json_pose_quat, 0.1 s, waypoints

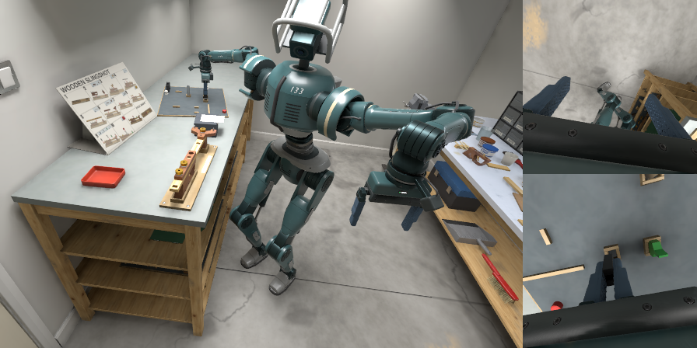R -51 -757 72, 1 0 -100, -54 -84 -1, 11. L 353 535 268, -1 0 -100, 71 -71 -1, 110. Base. Camera 883 642 690, -60 -55 -58, -72 68 10
{"right": {"position": [-0.051, -0.757, 0.072], "rotation": [0.001, -0.960, 0.280, -0.007], "gripper": 0.011}, "left": {"position": [0.353, 0.535, 0.268], "rotation": [0.004, -0.924, -0.382, 0.003], "gripper": 0.110}, "base": [0.000, 0.000, 0.000]}

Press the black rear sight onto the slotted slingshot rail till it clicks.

{"right": {"position": [-0.028, -0.732, 0.094], "rotation": [0.001, -0.962, 0.273, -0.008], "gripper": 0.000}, "left": {"position": [0.353, 0.536, 0.268], "rotation": [0.002, -0.927, -0.376, 0.004]}, "base": [-0.001, 0.000, 0.000]}
